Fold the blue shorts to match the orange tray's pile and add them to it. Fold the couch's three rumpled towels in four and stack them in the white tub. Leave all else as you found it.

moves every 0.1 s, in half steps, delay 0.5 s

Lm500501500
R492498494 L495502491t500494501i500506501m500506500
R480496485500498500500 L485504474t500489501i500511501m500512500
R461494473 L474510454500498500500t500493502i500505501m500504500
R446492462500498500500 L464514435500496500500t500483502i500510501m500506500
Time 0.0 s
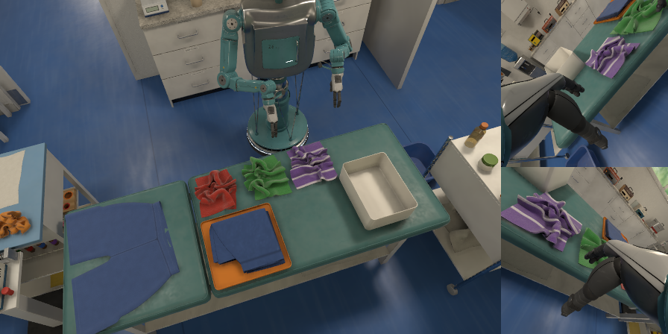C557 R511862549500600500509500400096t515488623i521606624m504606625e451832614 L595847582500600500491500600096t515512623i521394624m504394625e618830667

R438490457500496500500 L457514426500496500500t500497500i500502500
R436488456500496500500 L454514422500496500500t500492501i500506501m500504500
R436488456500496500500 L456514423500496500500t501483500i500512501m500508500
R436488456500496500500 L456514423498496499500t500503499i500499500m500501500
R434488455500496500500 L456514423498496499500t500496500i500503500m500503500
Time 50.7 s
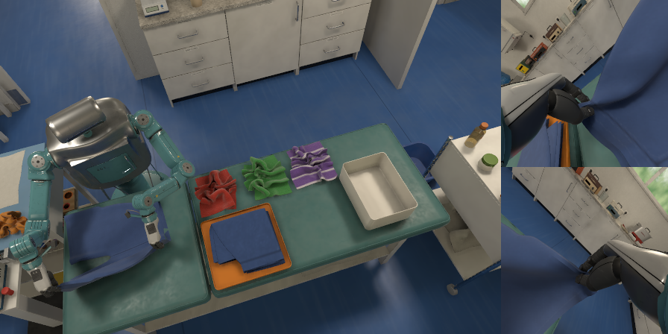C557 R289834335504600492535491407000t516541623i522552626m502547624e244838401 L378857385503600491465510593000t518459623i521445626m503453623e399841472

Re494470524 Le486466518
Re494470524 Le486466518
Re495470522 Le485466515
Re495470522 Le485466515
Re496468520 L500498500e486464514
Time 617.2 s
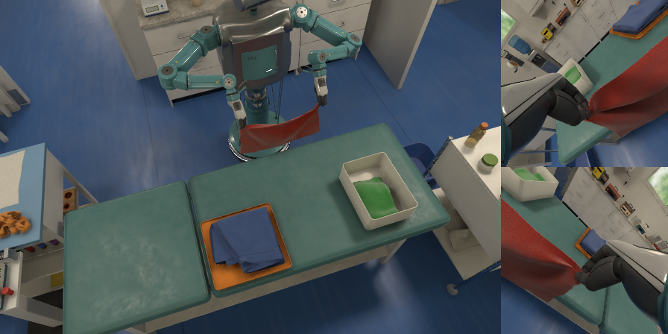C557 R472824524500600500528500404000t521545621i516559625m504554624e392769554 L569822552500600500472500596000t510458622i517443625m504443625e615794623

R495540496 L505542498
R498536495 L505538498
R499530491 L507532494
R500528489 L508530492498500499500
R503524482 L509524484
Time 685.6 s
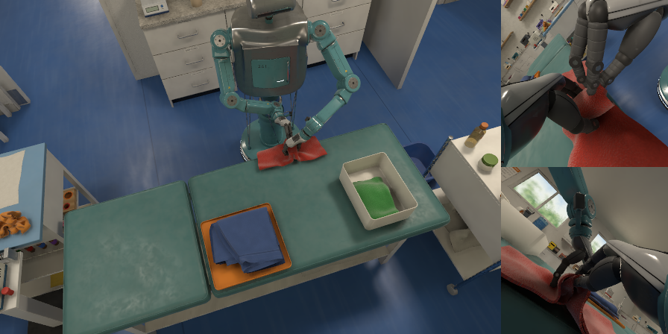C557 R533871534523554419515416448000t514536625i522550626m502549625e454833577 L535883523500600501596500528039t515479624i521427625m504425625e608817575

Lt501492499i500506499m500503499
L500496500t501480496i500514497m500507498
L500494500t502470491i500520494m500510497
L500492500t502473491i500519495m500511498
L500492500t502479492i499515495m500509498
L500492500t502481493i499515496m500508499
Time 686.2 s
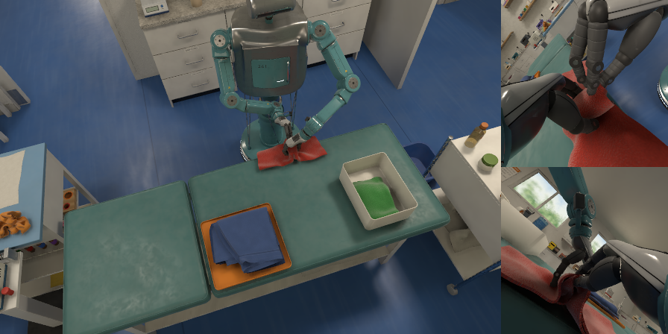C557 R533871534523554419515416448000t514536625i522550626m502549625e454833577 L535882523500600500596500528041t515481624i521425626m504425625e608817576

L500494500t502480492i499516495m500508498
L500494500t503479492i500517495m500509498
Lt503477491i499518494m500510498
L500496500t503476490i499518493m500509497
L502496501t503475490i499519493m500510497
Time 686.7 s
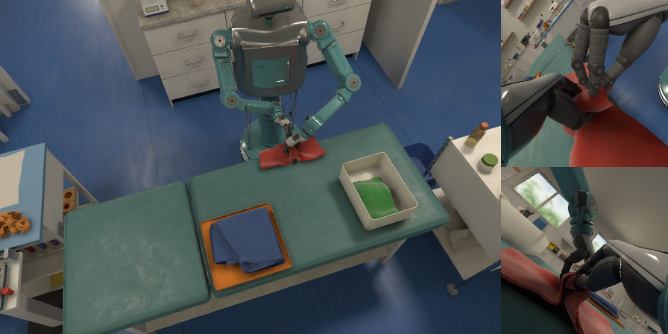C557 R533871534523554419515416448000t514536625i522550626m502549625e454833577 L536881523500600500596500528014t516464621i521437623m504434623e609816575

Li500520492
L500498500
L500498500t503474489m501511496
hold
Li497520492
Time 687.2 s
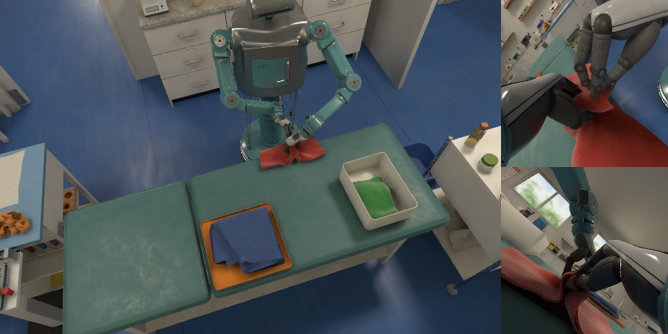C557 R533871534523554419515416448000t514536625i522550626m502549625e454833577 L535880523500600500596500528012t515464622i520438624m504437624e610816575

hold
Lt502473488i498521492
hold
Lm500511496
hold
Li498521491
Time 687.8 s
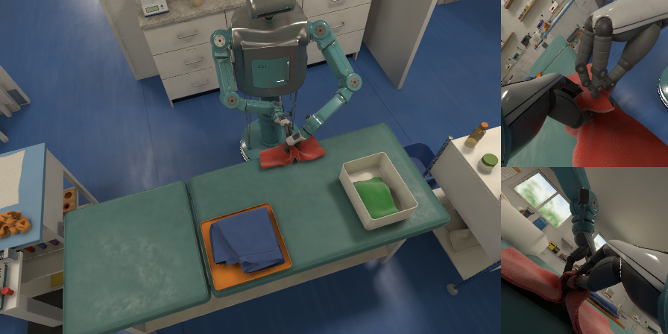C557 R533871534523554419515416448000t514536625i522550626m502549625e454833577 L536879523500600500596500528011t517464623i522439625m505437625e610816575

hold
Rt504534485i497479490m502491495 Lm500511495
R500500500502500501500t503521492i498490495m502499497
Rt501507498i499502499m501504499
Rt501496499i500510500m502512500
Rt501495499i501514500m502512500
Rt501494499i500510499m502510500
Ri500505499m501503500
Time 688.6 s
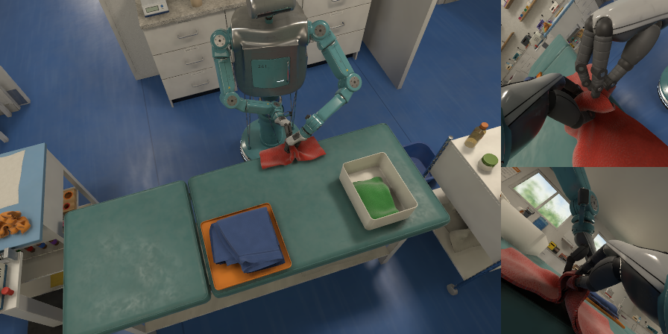C557 R533871534523554419515416448000t514535625i521550626m502549625e454833577 L536879523500600500596500528011t516465623i523440625m505438625e610816575

Rt500499501i500499500
R499500502t500498500i500500501m499501500
R498500506
R498500510t500497500i500503500m499503500
R497500512
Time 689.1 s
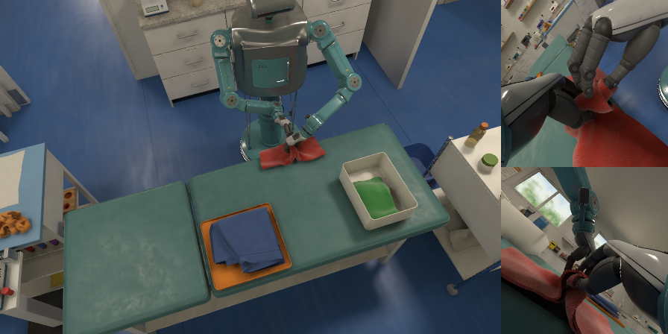C557 R533871534523554419515416448017t515532624i521564625m505564625e454833577 L536879523500600500596500528011t516465623i523440625m505438625e610816575

R496500514t500497500m500503500
R495498517502500501500i500501500
R493496521i500501500
R492496525504500500500e489500500
R491494527506500500500
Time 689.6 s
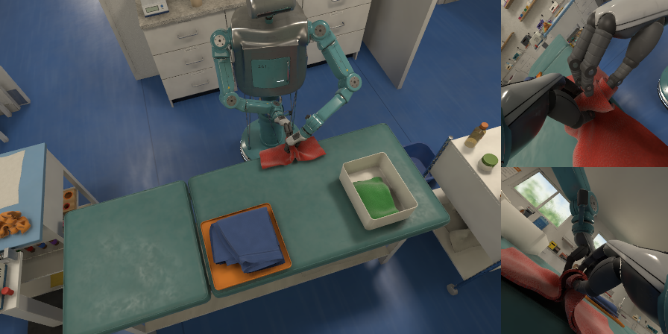C557 R533871536523554419515416448021t515529624i521565626m504565625e454833578 L536879523500600500596500528011t516465623i523440625m505438625e610816575

R493492527507500503500
R495492522506500502500
hold
R499500502
hold
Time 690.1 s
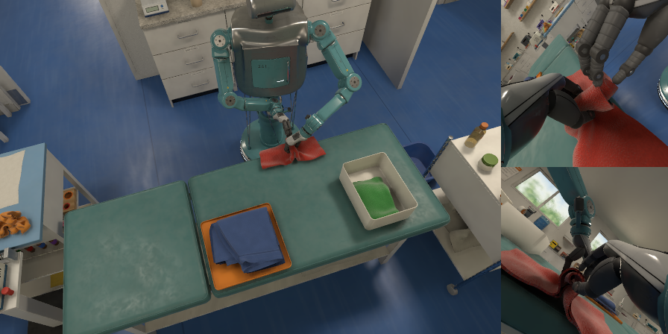C557 R531870542523557421515418445026t515527624i521567626m504568625e451834579 L536879523500600500596500528011t516465623i523440625m505438625e610816575

hold
R487494499502500501500 L501488498
R473488497504502502500 L501474498
R457482495508504501500 L501458498e515480491
R447476493510506502500 L502448496
R443472491509506504500e448484485 L500444496
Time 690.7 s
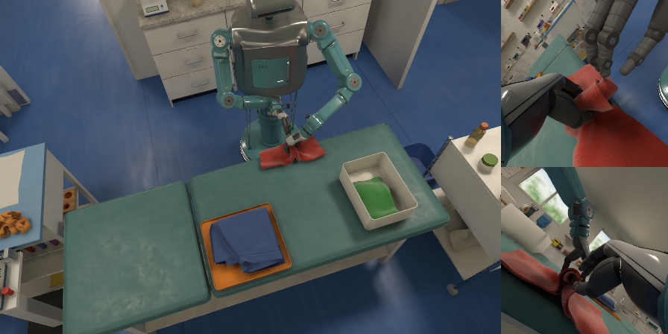C557 R530870545523559423516419443026t515527624i521567626m504568625e449834579 L536879523500600500596500528011t516465623i523440625m505438625e610816575

R443472491509506504500e448482485 L502446496502502501500
R444470489510506502500e449480487 L502448496
R444470488510506502500e447478491 L500452496
R444470483510506502500e448474489 L500454494
R446468479510506502500 L502454494
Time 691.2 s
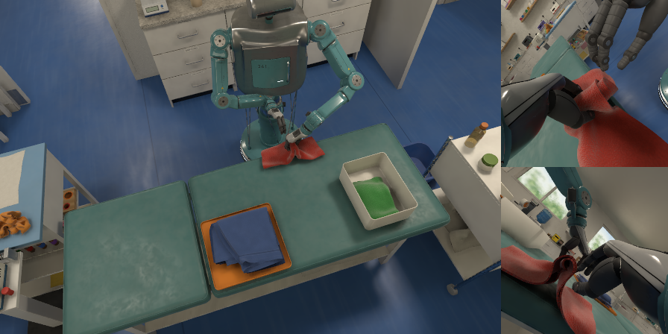C557 R522866544520563425516423439026t515527624i521567626m504568625e441833578 L536871522500600499596500528011t516465623i523440625m505438625e612812574

R447466476512506503500 L502454494
R448466474512506503500 L500456494
R448468474510506502500 L500456494
R449468472510506502500e453462489 L500458496
R451468473512506503500e455458488 L500458496
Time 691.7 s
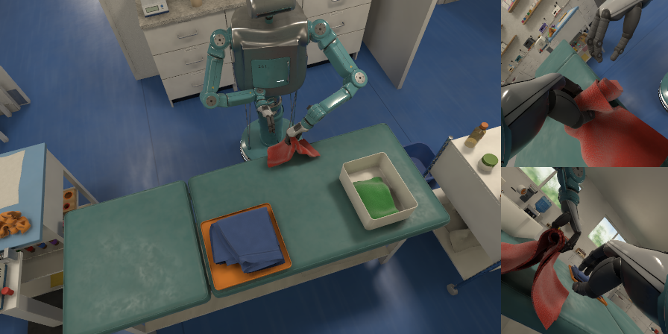C557 R505858541514571431514430430026t515527624i521567626m504568625e424825574 L536857521500600500596500527011t516465623i523440625m505438625e615807571

R451466473512504503500e453456493 L502460494
R448468474510504502500e452456500 L502458494500498500500
R448468474508504501500e454454502 L500460494500496500500
R448468474508504501500 L500460494499496502500
R449468472508504501500 L500460494500496500500
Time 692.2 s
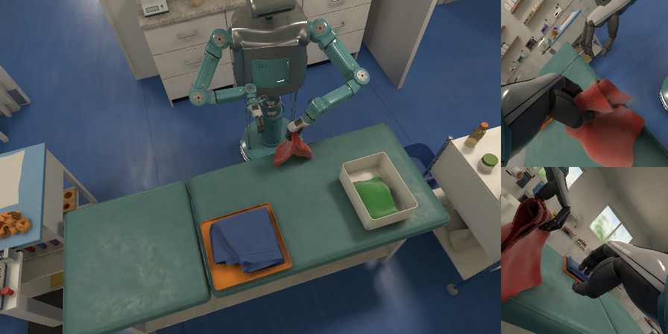C557 R491849534509579439512438422026t515527624i521567626m504568625e411816571 L536845520500600500596500527011t516465623i523440625m505438625e616802568

R449468472508506501500 L502460494500494500500
R449468472509506499500 L500460494
R451468473509504499500 L500462494500496500500
R450468470508504501500 L500462494500496500500
R450468468508504501500e467446517 L500462494500494500500
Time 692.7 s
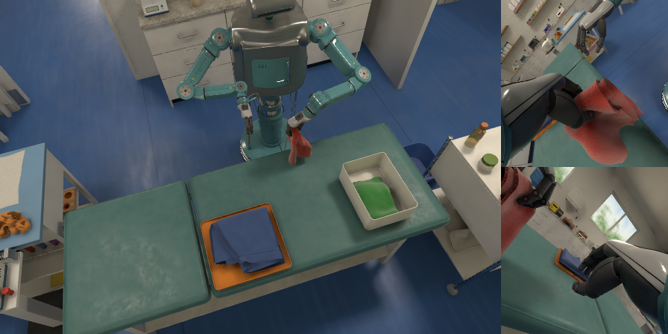C557 R478841527506584446510446417026t515527624i521567626m504568625e398803573 L537835518499600500596501529011t516465623i523440625m505438625e616798566

R452470469508504501500e469446517 L502462494500494500500
R450468468508504501500 L502464494
R452470469508504501500 L500464494500496500500
R457472473506502500500 L500470494500496500500
R463476476506502500500 L500474496500496500500t503472487
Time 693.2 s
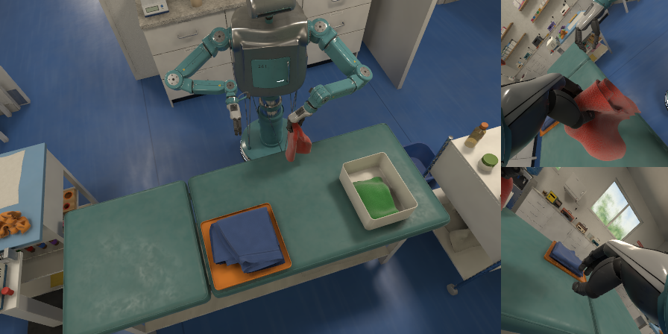C557 R464833520504588453506453412026t515527624i521567626m504568625e388790577 L537824516500600500594500534011t516465623i523440625m505438625e616794563

R472482479504502500500 L502480496
R480488485504502500500 L501486498500498500500
R490492494 L501494498
hold
R500500500 L500498500
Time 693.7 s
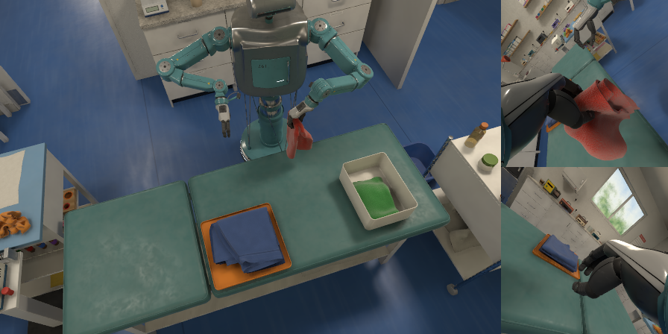C557 R452825513502591459504459409026t515527624i521567626m504568625e382780583 L537816515500600500593500537011t516465623i523440625m505438625e615790561

hold
hold
hold
hold
hold
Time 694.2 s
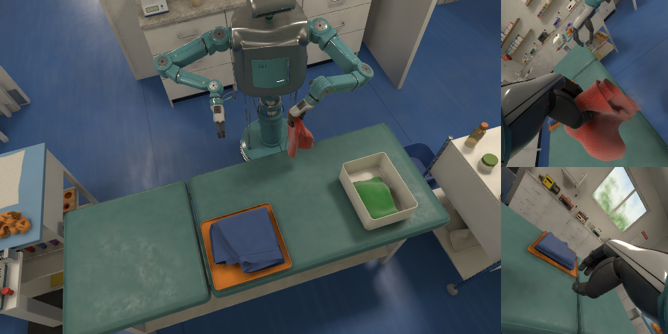C557 R449823510502592461503461408026t515527624i521567626m504568625e381778584 L538813514500600500592500539011t515465623i523440625m505438625e615789561

hold
hold
hold
hold
hold
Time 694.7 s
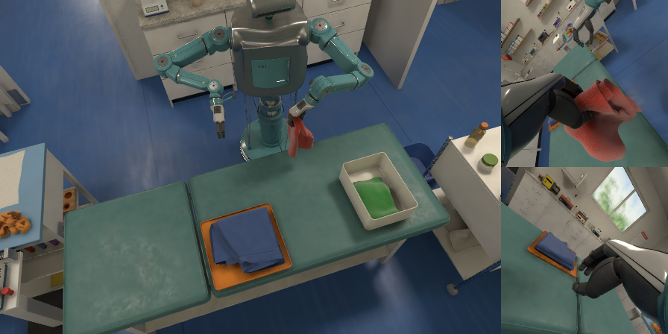C557 R449823510502592461503461408026t515527624i521567626m504568625e381778584 L538813514500600500592500539011t515465623i523440625m505438625e615789561

L500500500
hold
hold
hold
hold
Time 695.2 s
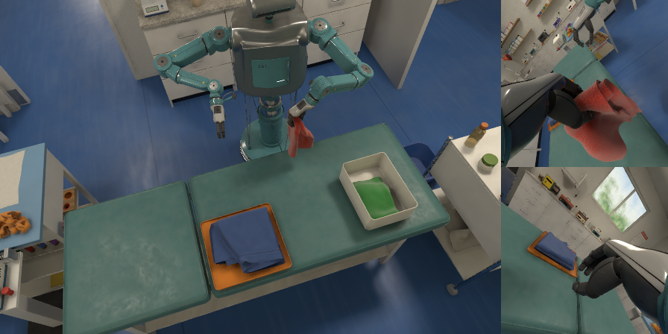C557 R449823510502592461503461408026t515527624i521567626m504568625e381778584 L538813514500600500592500539011t515465623i523440625m505438625e615789561

L510496502498494499500
L523492503496486498500
L535488504495478496500
L545484506494474493500
L549482507492472492500
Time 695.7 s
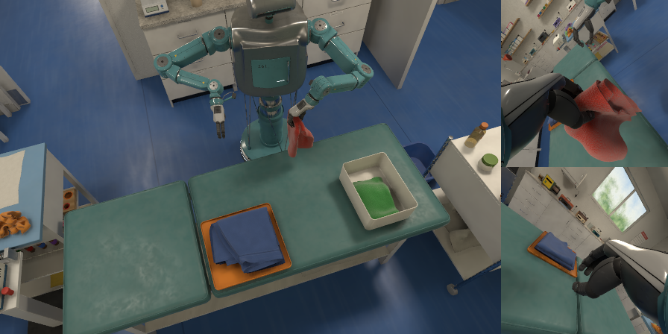C557 R449823510502592461503461408026t515527624i521567626m504568625e381778584 L538813514500600500592500539011t515465623i523440625m505438625e615789561

L551484508492470492500
L549486507494470493500
L548486509494472493500m500512495
L548486509494472493500
L548486509492470492500t506471488
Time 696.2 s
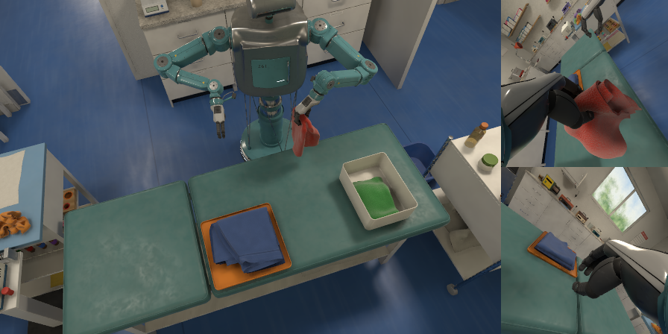C557 R449823510502592461503461408026t515527624i521567626m504568625e381778584 L547810516505600495583499555011t514465623i523440625m505437625e622787566

L548488509492470492500
L548488509492470492500
L548488509494470493500i497520491
L546488509494472493500t508470487
L546490509494472493500m499513495
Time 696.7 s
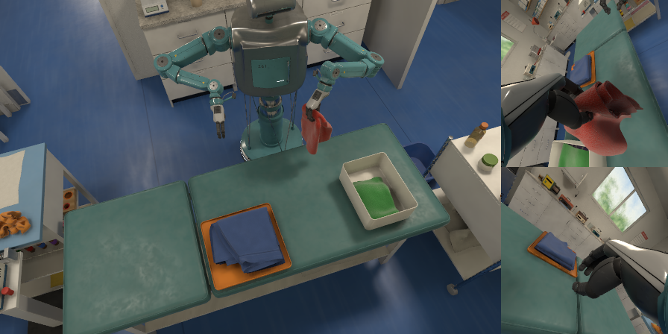C557 R449823510502592461503461408026t515527624i521567626m504568625e381778584 L560806518513599492565498576011t512465623i523441625m505437625e630783573

L546492509497470492500i496519492
L546492509499470491500e511484511
L546492509499470491500
L546492510500470494500m501513495
L545494512500470494500t510468486i496519491
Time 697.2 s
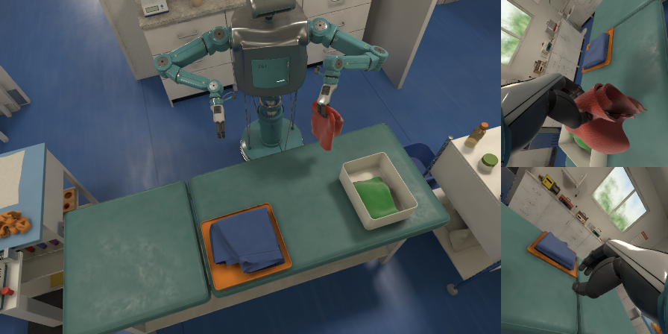C557 R449823510502592461503461408026t515527624i521567626m504568625e381778584 L573803520521597490543500590010t510465623i524443625m505437625e634780579

L545494512500468494500m500513495
L546494510501468492500
L545494512501470492500
L545494512501470492500
L545494512500470494500
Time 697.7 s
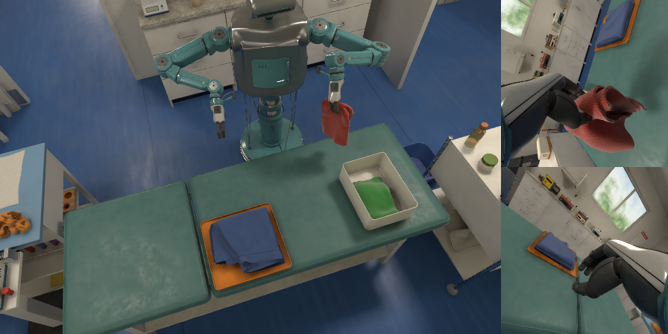C557 R449823510502592461503461408026t515527624i521567626m504568625e381778584 L586801523529596497517498599010t508466623i523444625m505438625e637777583

L544494514500470494500m500513495
L544494514501470492500
L544496514501468492500e506486507
L544496514501468492500e509480510
L541496515501470492500e510470513
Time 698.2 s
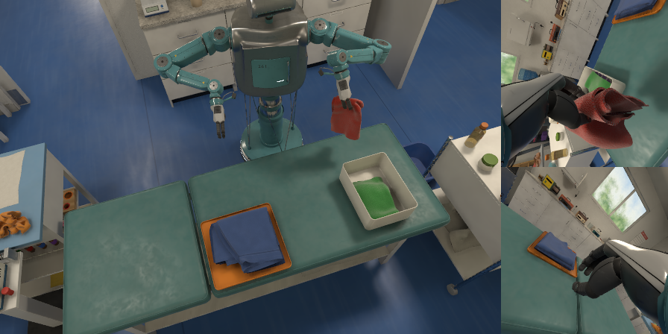C557 R449823510502592461503461408026t515527624i521567626m504568625e381778584 L598800526534594506489498599009t506466623i522445624m504438625e638775585

L538498514500474494500m500513495e507464514
L532498511500478496500t514467486e505466513
L525498508502482496500e505476509
L518500508502486496500e504484506
L509500504m501513495e501490503
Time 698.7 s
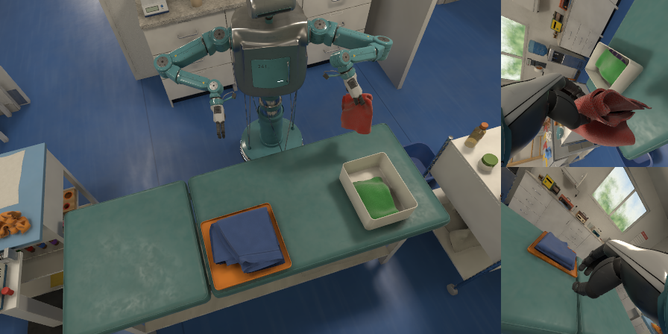C557 R449823510502592461503461408026t515527624i521567626m504568625e381778584 L610799530537591516462499593009t504466623i522446624m504439625e640771587

hold
hold
hold
hold
hold
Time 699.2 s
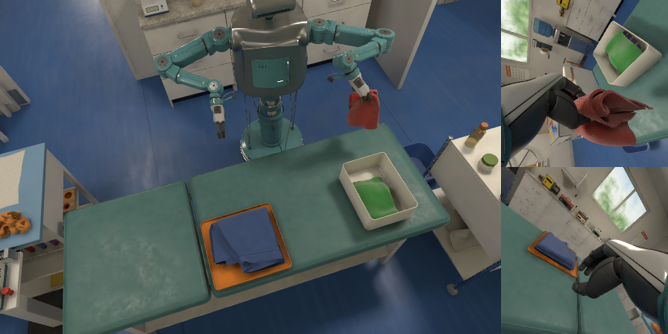C557 R449823510502592461503461408026t515527624i521567626m504568625e381778584 L616799533537590522449500586008t503466623i522447624m504439625e641765590

L500500500500498500500
hold
B504504496
B512512488
B522522477
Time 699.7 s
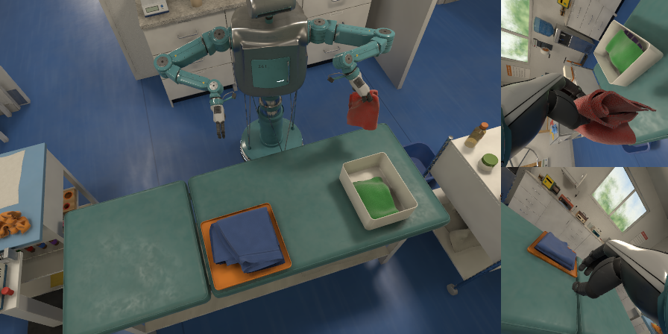C557 R449823510502592461503461408026t515527624i521567626m504568625e381778584 L616798533537590522450500586008t504466623i522447624m505439625e641765590

B531530467
B538536461
B541540457
B542540456
B539538459
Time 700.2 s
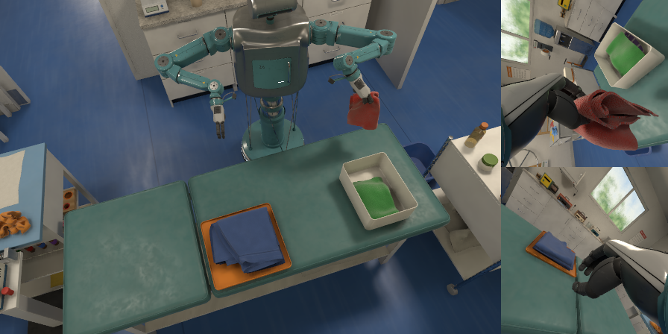C557 R449823508500592461500461408026t515527624i521567626m504568625e385778584 L617798525538590521452500588008t504466623i522447624m505439625e644765580

B534533464
B526525472
B517516482
hold
hold
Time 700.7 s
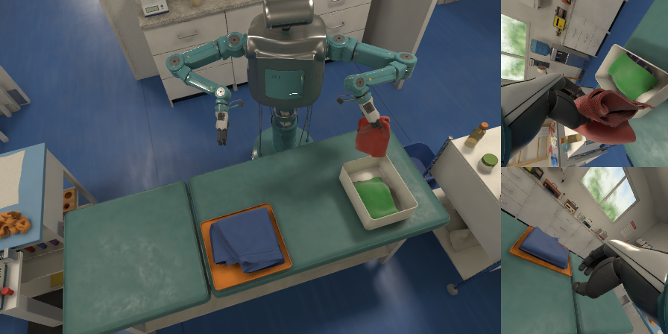C557 R451823497494592462485461409026t515527624i521567626m504568625e399778582 L620799486541590515466500594009t505466623i522447624m505438626e655765538

hold
hold
hold
hold
hold
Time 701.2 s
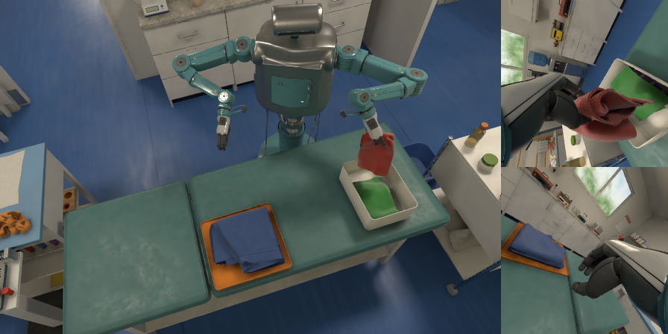C557 R451823493492592462480461410026t515527624i521567626m504568625e405778581 L619799472541590513472499596009t505467623i522447624m505438626e657765521

hold
hold
hold
hold
hold
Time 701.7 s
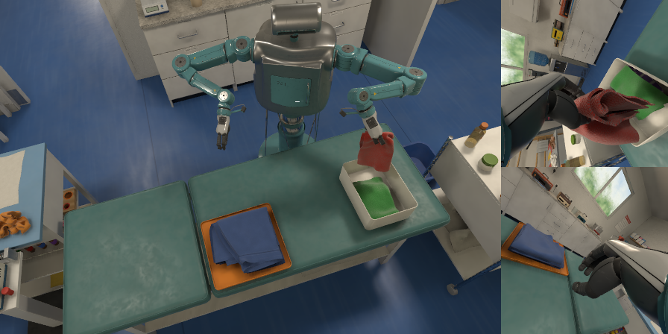C557 R451823493492592462480461410026t515527624i521567626m504568625e404778581 L619799473541590512472500596009t505466623i522447624m505438626e657765522

hold
hold
hold
hold
hold
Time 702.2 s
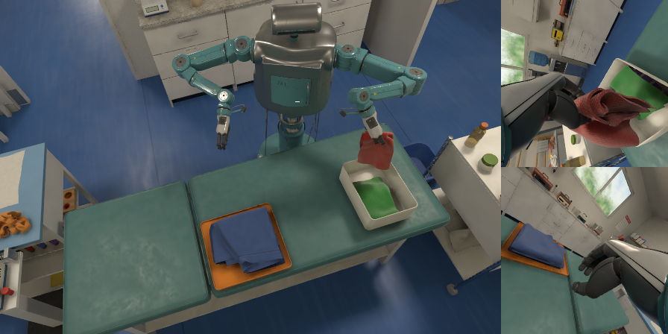C557 R451823493492592462480461410026t515527624i521567626m504568625e404778581 L619799473541590512472500596009t505466623i522447624m505438626e657765522

hold
hold
hold
hold
hold
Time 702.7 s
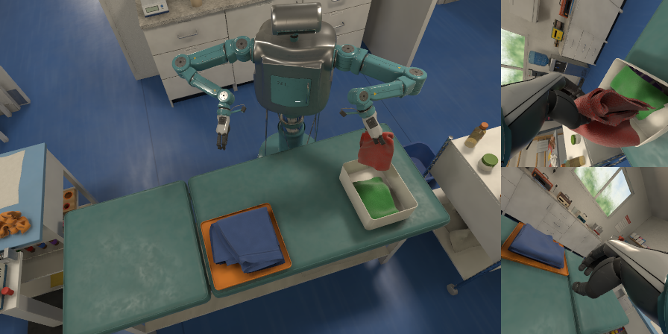C557 R451823493492592462480461410026t515527624i521567626m504568625e404778581 L619799473541590512472500596009t505466623i522447624m505438626e657765522

hold
hold
hold
hold
hold
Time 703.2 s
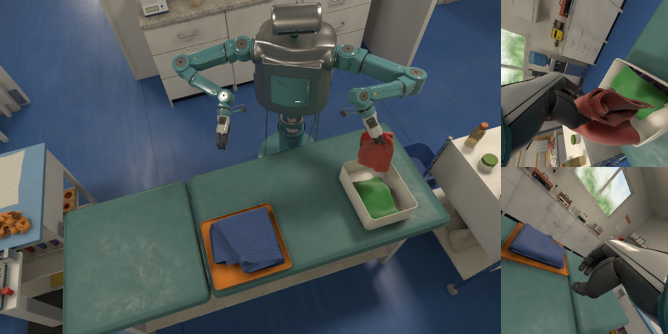C557 R451823493492592462480461410026t515527624i521567626m504568625e404778581 L619799473541590512472500596009t505466623i522447624m505438626e657765522

hold
hold
hold
hold
hold
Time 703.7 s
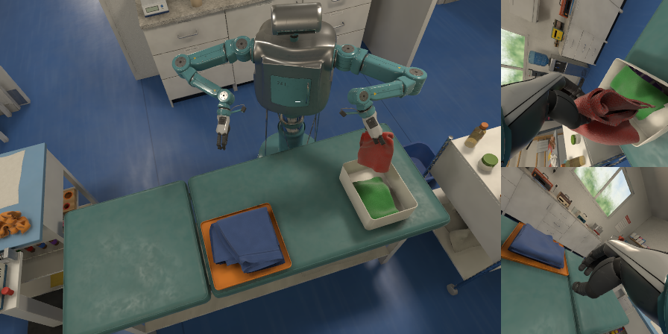C557 R451823493492592462480461410026t515527624i521567626m504568625e404778581 L619799473541590512472500596009t505466623i522447624m505438626e657765522

hold
hold
hold
hold
hold
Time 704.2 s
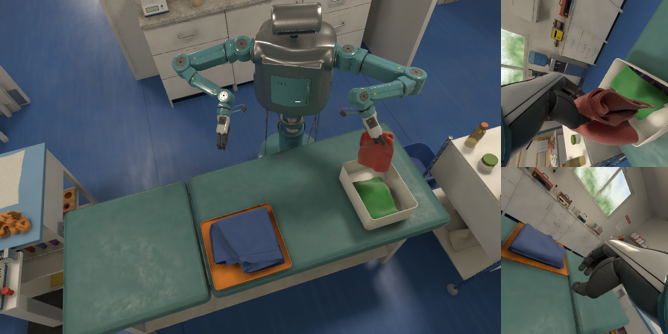C557 R451823493492592462480461410026t515527624i521567626m504568625e404778581 L619799473541590512472500596009t505466623i522447624m505438626e657765522

hold
hold
hold
hold
hold
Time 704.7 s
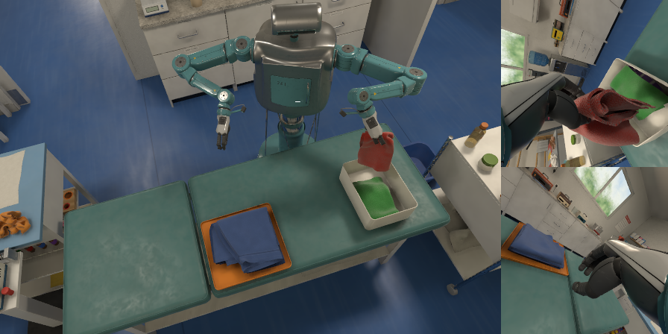C557 R451823493492592462480461410026t515527624i521567626m504568625e404778581 L619799473541590512472500596009t505466623i522447624m505438626e657765522

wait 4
L492500494500502500500
L479498487500504500500
L468498478500506500500
L460498472499508502500
L457498469499508502500
L457498469499508502500i497517492e470488468
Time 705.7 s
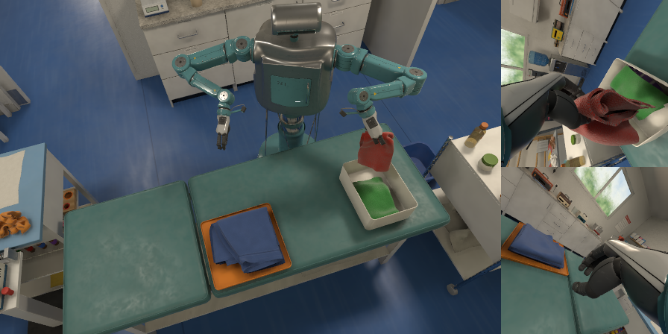C557 R451823493492592462480461410026t515527624i521567626m504568625e404778581 L619799473541590512472500596009t505466623i522447624m505438626e657765521

L457500469499508502500e469482470
L459498470499508502500t512466486e469486472
L459498470500508500500i494516493m499514494e470494472
L459498470498510499500e470496474
L459500470497510501500i492514493e471498477
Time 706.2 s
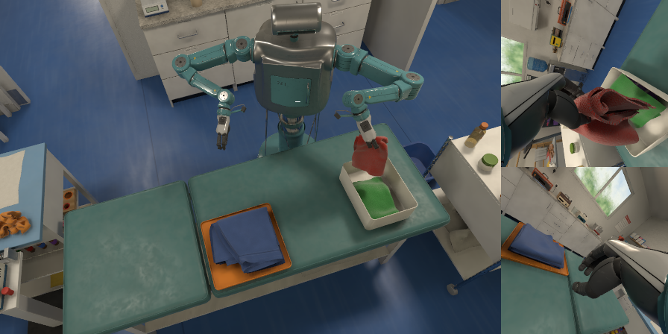C557 R451823493492592462480461410026t515527624i521567626m504568625e404778581 L609798466541591510478500598009t506466623i523446624m505438626e650764513

L460500470499508502500t512465485m501515493e470496479
L460500470499508502500i492515493m501515494
L459500470499508502500i495517492
L459502470499508502500
L459502470499510502500m500516493
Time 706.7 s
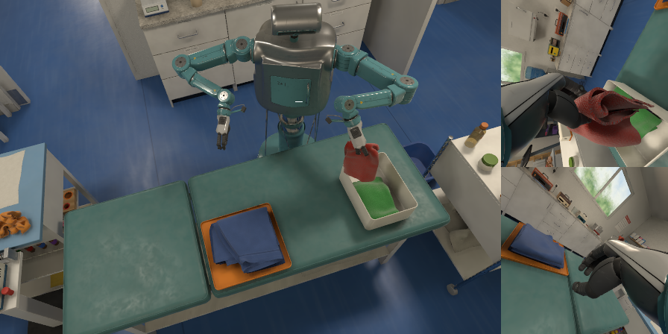C557 R451823493492592462480461410026t515527624i521567626m504568625e404778581 L598798458542591506486500599008t506466624i528449624m504438626e641762506

L457504469500510500500i497518491
L453508467500508500500
L452512465500508500500
L452514465497508501500
L452516465497508501500
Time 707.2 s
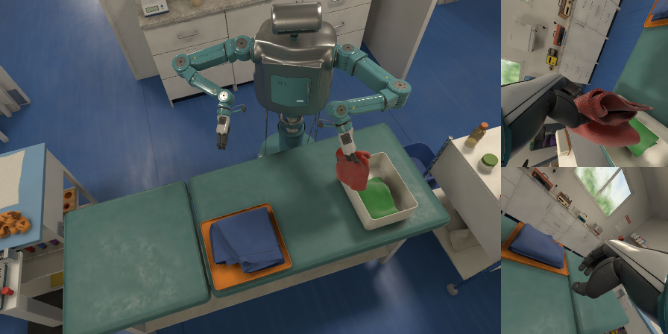C557 R451823493492592462480461410026t515527624i521567626m504568625e404778581 L587798450540591503493500600008t505466623i522447625m504438627e633762500

L452518465499508502500
L454522465500510500500
L456524466500510500500
L459526468499508502500
L461526469499508502500
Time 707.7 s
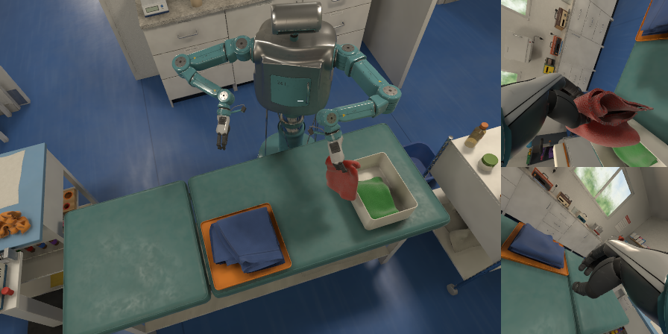C557 R451823493492592462480461410026t515527624i521567626m504568625e404778581 L575801441540592500500500600009t505466623i521447625m504438627e621763495

L466528473497510501500
L471528475497510501500
L479530478499508502500
L482532482499508502500
L488534486
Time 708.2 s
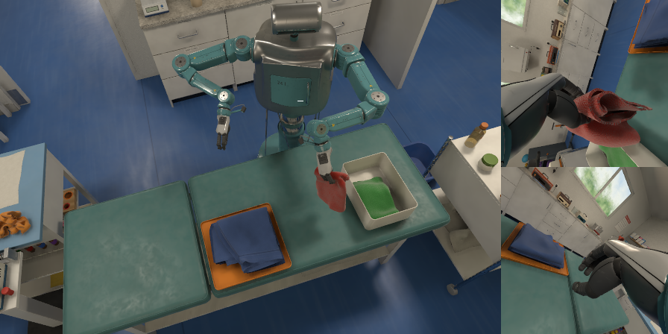C557 R451823493492592462480461410026t515527624i521567626m504568625e404778581 L563807432540592498508499600009t505466623i521447625m504438627e610766492

L496536490498506499500
L499544491
L499550491497502501500
L499554493
L499554497497500501500
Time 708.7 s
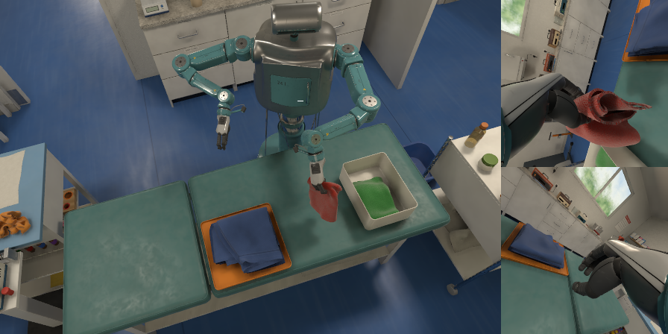C557 R451823493492592462480461410026t515527624i521567626m504568625e404778581 L557815426539592494515500599009t505466623i521446625m504438627e605770491

L496552505493498501500
L494548510490496504500e504524502
L491544522490496504500e507522503
L489542530488494504500e507526505
L485540535488492504500e501526507
